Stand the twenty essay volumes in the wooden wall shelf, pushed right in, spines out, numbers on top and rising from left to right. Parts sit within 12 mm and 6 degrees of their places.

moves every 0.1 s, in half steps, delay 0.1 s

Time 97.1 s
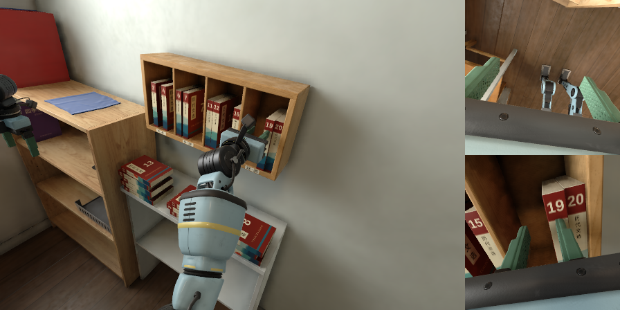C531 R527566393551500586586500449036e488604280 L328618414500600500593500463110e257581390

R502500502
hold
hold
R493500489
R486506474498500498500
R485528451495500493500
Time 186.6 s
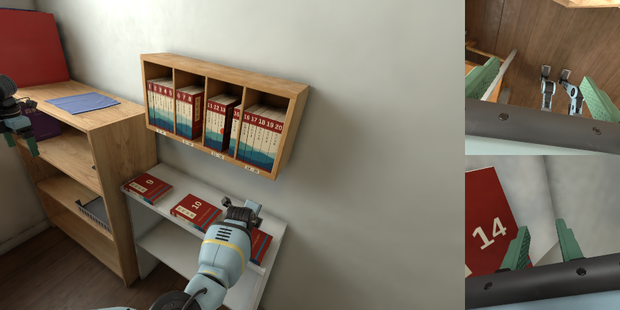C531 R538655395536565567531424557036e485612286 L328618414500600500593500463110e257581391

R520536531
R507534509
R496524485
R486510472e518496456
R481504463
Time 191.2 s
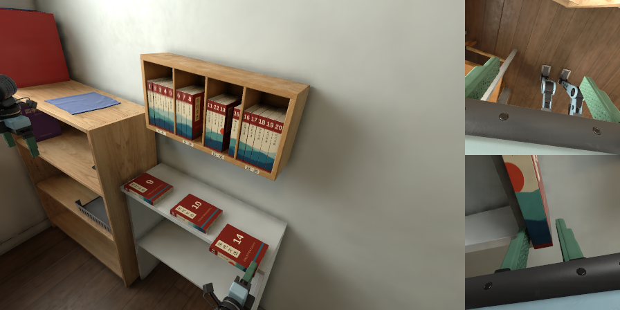C531 R535667351549501587501400500036e486612253 L328618414500600500593500463110e257581390

hold
hold
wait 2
R497488494
R491474491502500500500
R477454505509502507500
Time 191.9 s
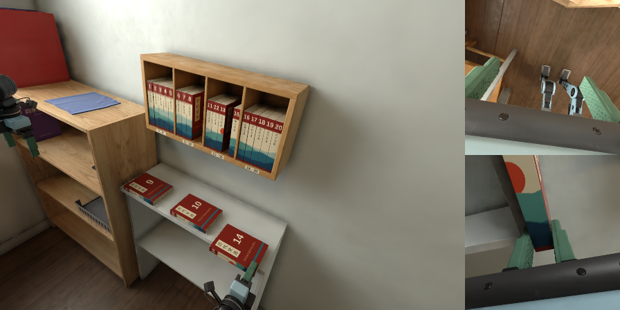C531 R535667352549502587501400502024e486612253 L328618414500600500593500463110e257581390

R458438526518504517500
R440418542528508528500
R431404545537510538500
R425398546543510542500
R425400544544510545500
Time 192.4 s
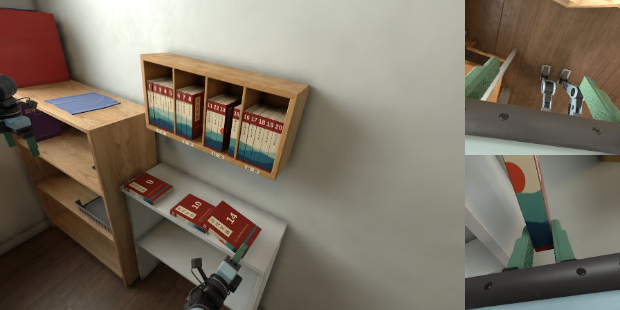C531 R523649358555496584520403483024e486606249 L328618414500600500593500463110e257581391

R423402542544512547500
R423402542546512547500
R423402542546512547500e505520553
R425404544546512547500e504522569
R427402548546512547500
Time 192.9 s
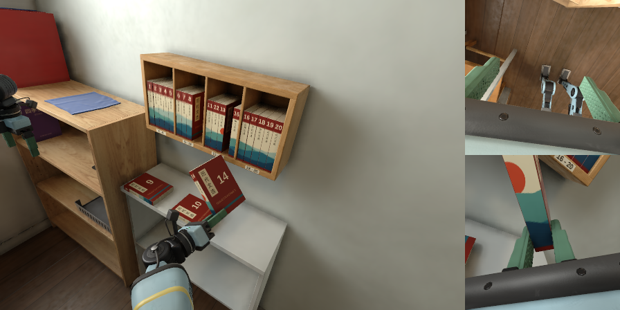C531 R503623369568492573551434445024e487609257 L328618414500600500593500463110e257581391

R430406551546512545500
R436410552544512545500
R444416553541512540500
R458434543530508530500
R472458528520504519500e481502562
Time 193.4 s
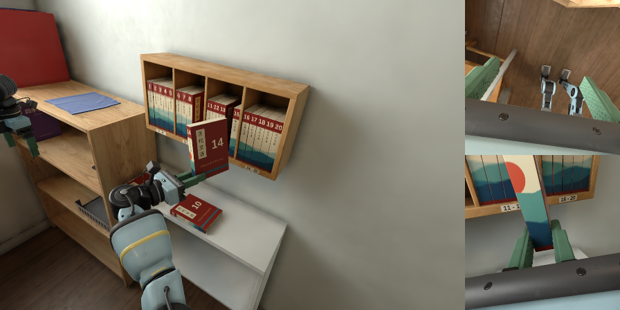C531 R486599383579497561560487421024e484617287 L328618414500600500593500463110e257581391

R488480512511502508500e492496527
R497492504
hold
hold
R510496516503500496500
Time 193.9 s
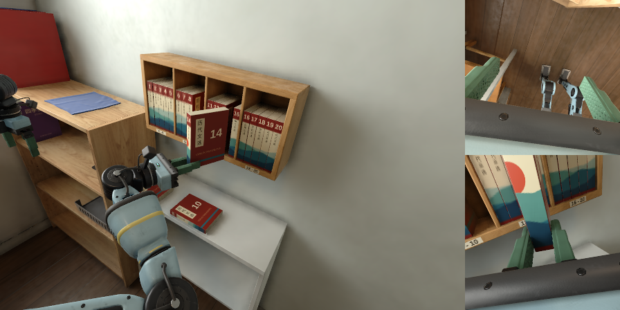C531 R482594387581500559559500419024e481617295 L328618414500600500593500463110e257581390

R518494531
R518496531
R509496519
R498496514
R488496510
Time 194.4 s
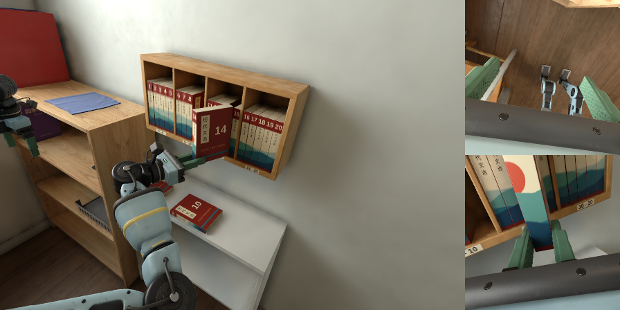C531 R485593393581499559559500419024e480618298 L328618414500600500593500463110e257581390

R489498507
R495498503502492498500
R509498493500472498500
R522498485500454498500e544472389
R530498486500448498500
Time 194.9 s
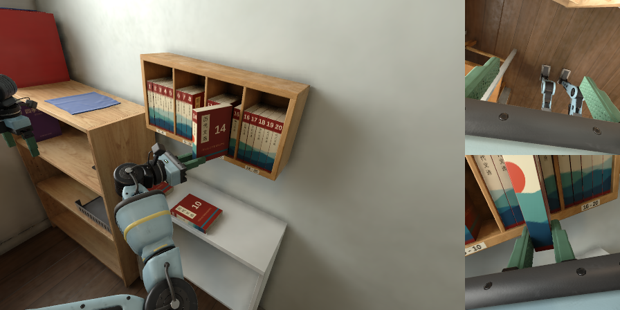C531 R486593392574498567567500426024e481618295 L328618414500600500593500463110e257581391

R530498490500452498500
R525498497500466498500
R518496504500482498500
R509496505500492498500
hold
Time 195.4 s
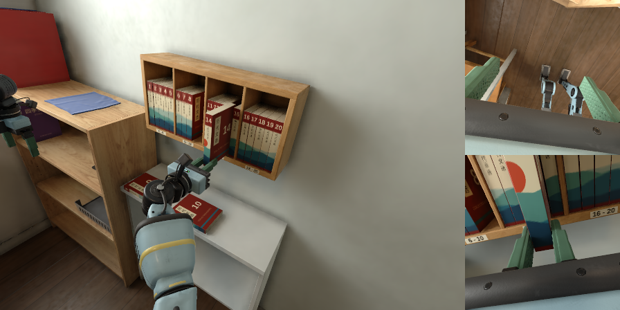C531 R493593391551499586586500449024e487610272 L328618414500600500593500463110e257581390

hold
hold
hold
R510496514500500500500
R522496529
R530498543500500500500
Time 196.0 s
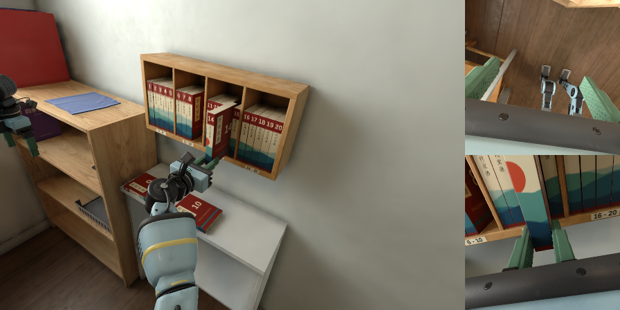C531 R495593393550499587587500450024e487610272 L328618413500600500593500463110e257581390

R530500549
R526500546
R519502535e496500530
R513502520e498498518
R507504509500500500515
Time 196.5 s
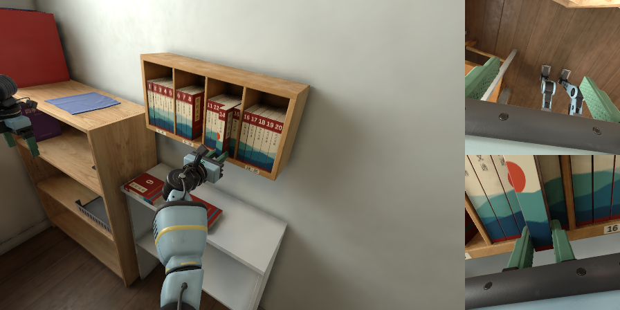C531 R502594404550500587587500450024e486611282 L328618414500600500593500463110e257581391

R502504502500500500512
hold
R500502500
R498500498
R489498478
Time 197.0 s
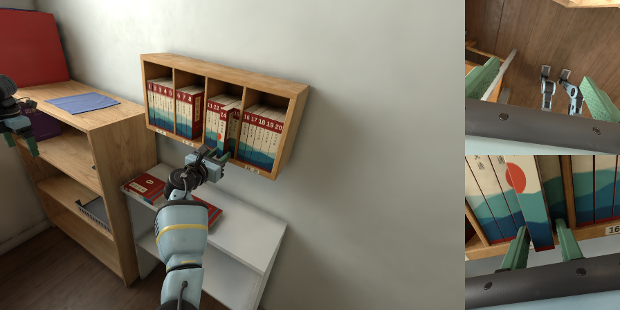C531 R502594405550500587587500450036e486612283 L328618414500600500593500463110e257581390

R477494460
R467488465
R462486481
R468486500
R480486513
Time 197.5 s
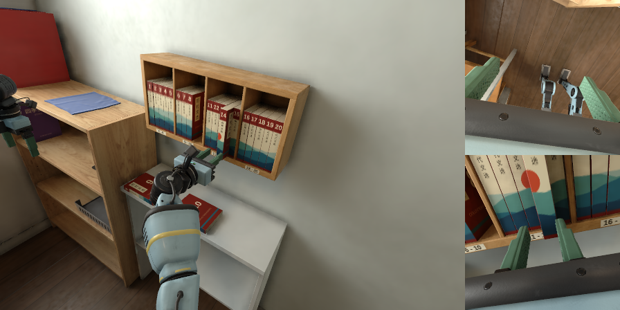C531 R495592398550500587587500450036e487611278 L328618413500600500593500463110e257581390

R498492528
R517498537
R522500542
R522500542
R518500531e494496525
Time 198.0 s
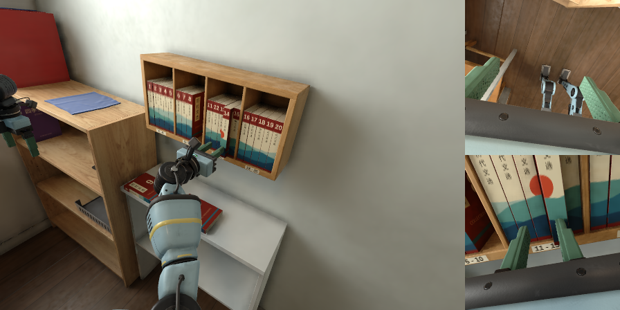C531 R496590407550500587587500450036e485612286 L328618413500600500593500463110e257581391

R511500520e498492514
R505500509e499496506
hold
hold
R493500489
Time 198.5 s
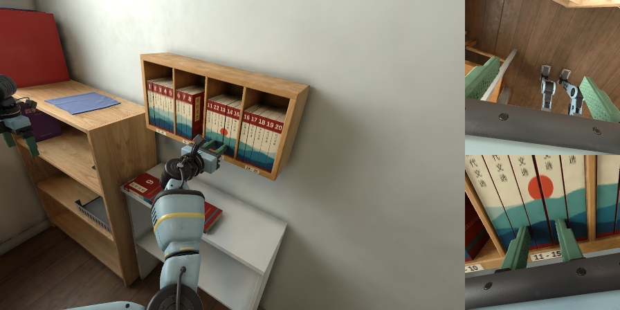C531 R498590410550500587587500450036e484611289 L328618413500600500593500463110e257581390

R485502476498500498500
R472510468486494488500
R462520468469488475500
R459542474457482464500
R461566478450476457500
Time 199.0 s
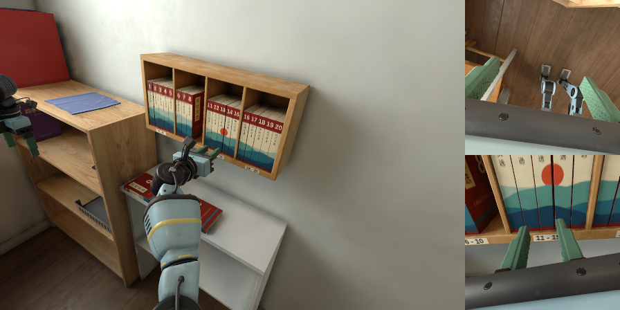C531 R492593404545507589588481457036e486609283 L328618413500600500593500463110e257581390

R464582481446474454500
R466588481446476454500
R468594483446476454500
R470598486444476454500e501486506
R473600488444476454500e500488516
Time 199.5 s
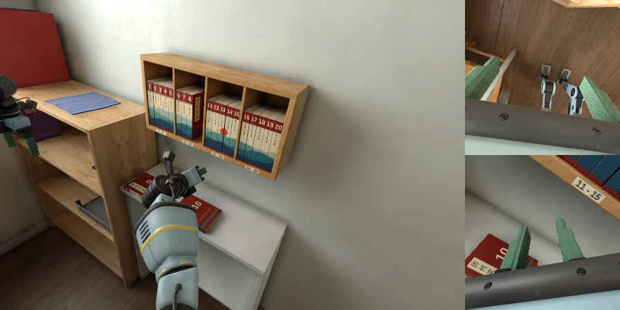C531 R482617398534536587575434498036e488604277 L328618413500600500593500463110e257581390

R477600491444476454500
R481600493446476456500
R484594498449478459500
R490572501460484468500
R494548501473488478500
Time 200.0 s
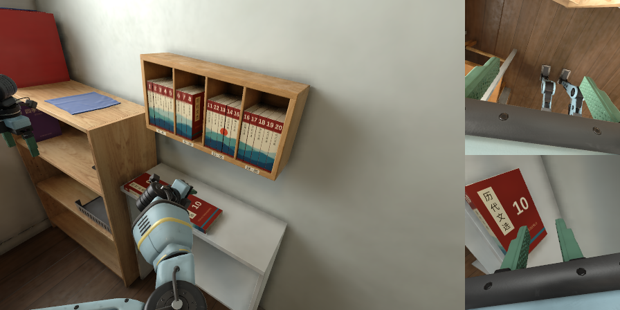C531 R477642397536561570539421548036e487604285 L328618414500600500593500463110e257581391

R498524500487494490500
hold
hold
hold
R513510524
R525520550e489502537
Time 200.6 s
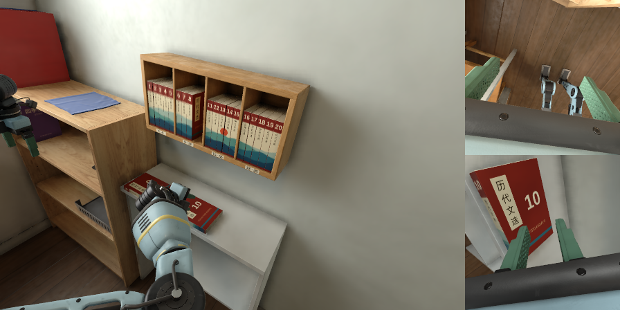C531 R476647397538565566532424556036e486605289 L328618414500600500593500463110e257581390

R540526576
R552524592
R555526597
R553524594
R544526577
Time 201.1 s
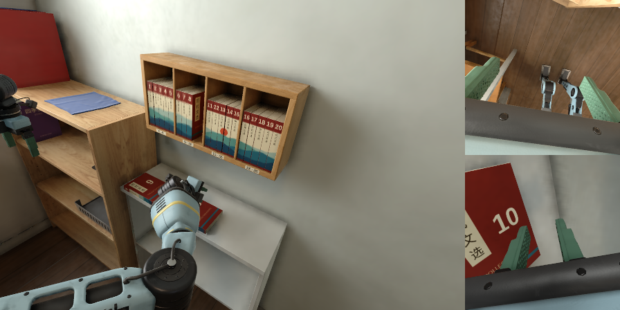C531 R488653417538565566532424556036e479607305 L328618414500600500593500463110e257581391

R531532553
R515534524
R502530502
R491520481e510504483
R483510465
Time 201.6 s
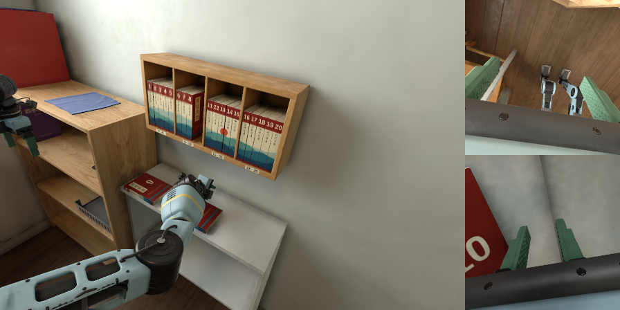C531 R494661428538565566532424556036e472611316 L328618414500600500593500463110e257581391

R477502460
R475502460
R477504460
R479502461
R482488469
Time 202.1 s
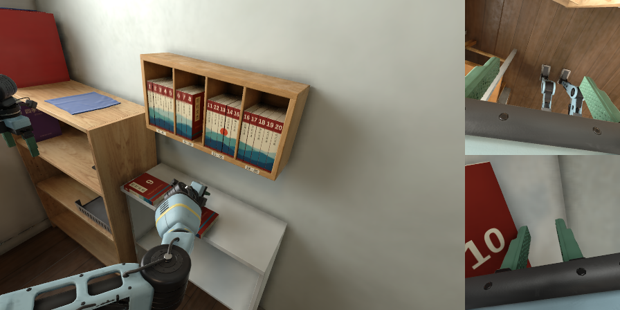C531 R489662418538564567532423556035e477611307 L328618414500600500593500463110e257581390

R487470478
R487462478
R482468467
R469482433502500498500e524488445
R456494395507502495500e530494415
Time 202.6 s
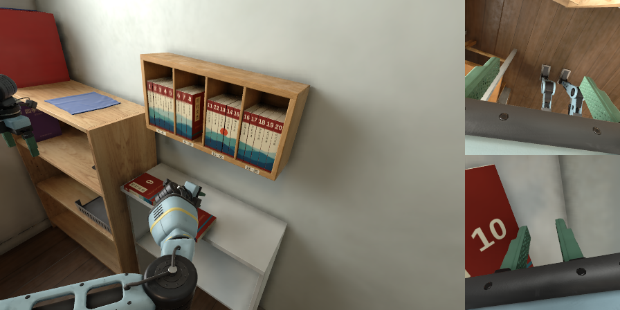C531 R484656410538564566532424556036e481609299 L328618414500600500593500463110e257581390

R453500374511500493500e529500397
R471508387520500489500e520506400
R496516411531500482500
R511522423537500479500
R514528429540500477500
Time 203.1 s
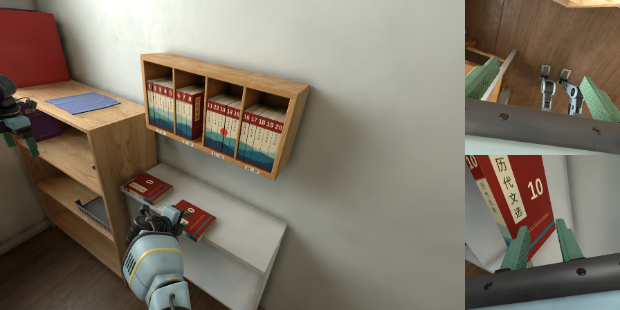C531 R476656382544549575524413543036e487609275 L328618413500600500593500463110e257581390

R513536437540500477500
R512540445538500477500
R509540453535500479500
R501536466529500482500
R497526479520500489500
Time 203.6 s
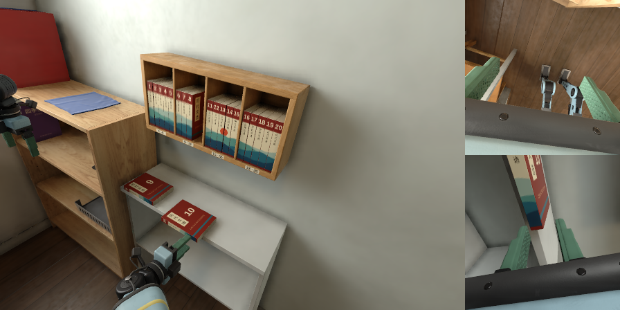C531 R479664366550511586506401510036e486617263 L328618414500600500593500463110e257581391

R497512492
R498504498502500498500
R500500500
hold
R505498509
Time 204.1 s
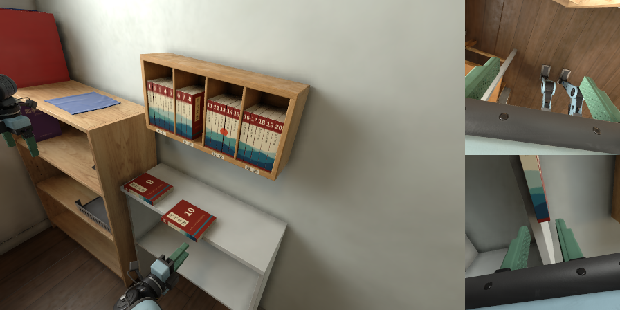C531 R479667363550500587500400500036e484621263 L328618414500600500593500463110e257581390

R511496526
R518496543
R525496552e499504534
R529498553e499502534
R528498548
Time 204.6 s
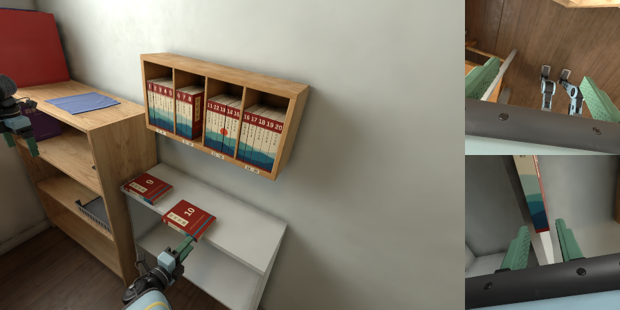C531 R483667371550500587500400500036e484622268 L328618414500600500593500463110e257581391

R521500535
R511500522
R507500511500500500464
hold
hold
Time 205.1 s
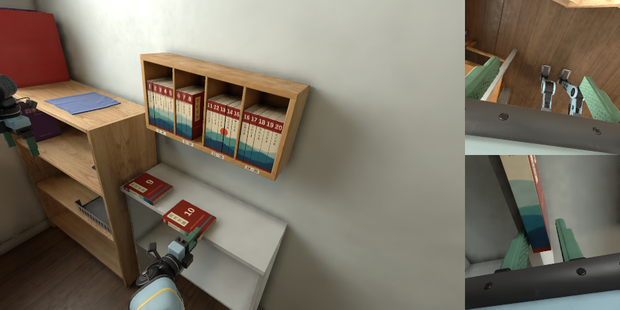C531 R487667380550500587500400500034e484623273 L328618414500600500593500463110e257581391

hold
hold
hold
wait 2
R495488493
R491472489502500502500
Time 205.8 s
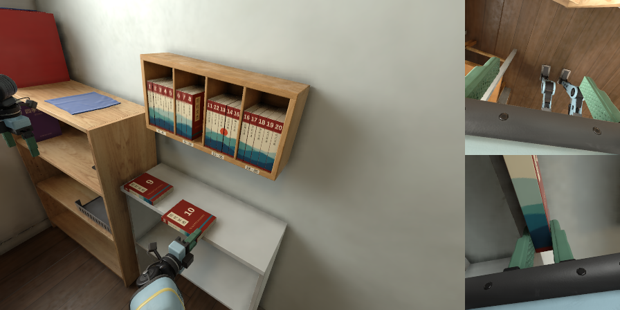C531 R487667380550501587500400501022e484623273 L328618414500600500593500463110e257581391

R491444491510500514500
R490418497520502529500
R481398505530502547500e510466483
R470388514534500557500e509466493
R463384519538500562500e508474503
